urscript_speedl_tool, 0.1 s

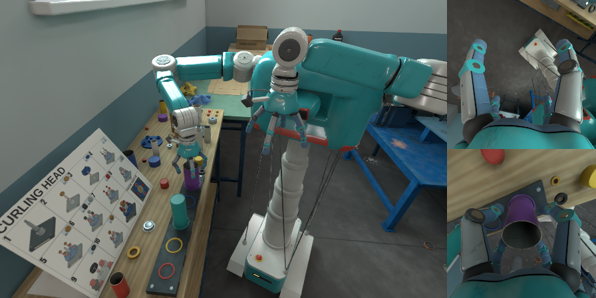R -115 563 676, 2 100 -1, 96 -2 28, 76, tips 0 -45 123, 44 0 123, 0 45 123, -45 0 123. L 139 307 505, 0 100 0, -89 0 46, 126, tips 0 73 123, 73 0 123, 0 -73 123, -73 0 123. Base. Camera 663, 1 57 82, 100 -2 0

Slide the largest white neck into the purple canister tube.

speedl(in_tool([0.001, 0.003, -0.029, 0.00, 0.00, 0.00]), a=5) # right
rq_move(101) # right
set_thumb([0.000, 0.000, 0.000]) # right
set_index([0.000, 0.000, 0.000]) # right
set_middle([0.000, 0.003, 0.010]) # right
set_ring([0.000, 0.000, 0.000]) # right
speedl(in_tool([0.000, 0.000, 0.000, 0.00, 0.00, 0.00]), a=5) # left
rq_move(0) # left
set_thumb([0.000, 0.000, 0.000]) # left
set_index([0.000, 0.000, 0.000]) # left
set_middle([0.000, 0.000, 0.000]) # left
set_ring([0.000, 0.000, 0.000]) # left
set_base([0.000, 0.000, 0.00])
